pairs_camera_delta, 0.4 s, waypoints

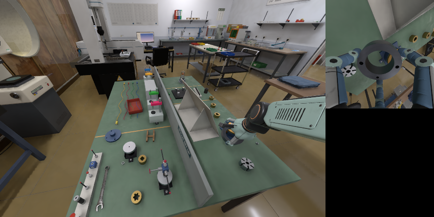R 359 132 552, 14 44 89, 64 -72 25, 91, tips 0 -54 146, 46 26 147, -46 26 147. Base. Camera 571, 0 -79 -62

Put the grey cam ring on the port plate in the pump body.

position x=+48 y=-42 z=+35 rotation rx=+0.1 ry=+12.7 rz=+24.5 grip=-15 thumb thumb_x=+0 thumb_y=+34 thumb_z=-7 index index_x=-43 index_y=-24 index_z=-15 middle middle_x=+43 middle_y=-24 middle_z=-15 | base forward=-1 left=+0 turn_left=+0.0
